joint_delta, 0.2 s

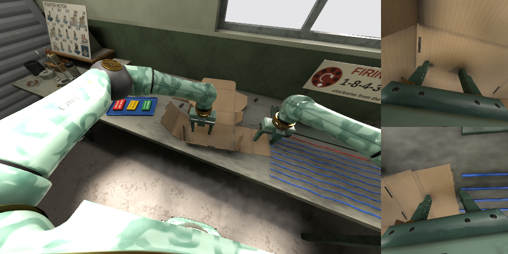R joints 77 42 -82 85 106 -95 70, 535 -246 15, 1 7 -100, 0 -100 -7, 64. L joints 97 9 -115 71 122 -79 83, 528 46 15, -5 0 -100, 1 -100 0, 70. Torso joints 301. Base. Camera 152 16 510, 61 13 -78, 22 -98 0

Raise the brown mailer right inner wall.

R500496502501505503500498 L486498501487498505486500 T499 B500500500
